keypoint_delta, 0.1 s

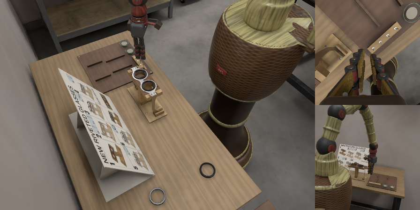R -69 735 837, 0 100 0, 19 0 98, 12. Base. Camera 858, 1 80 60, 100 -1 0

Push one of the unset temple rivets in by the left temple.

R501537512502501500494501501 B500500500
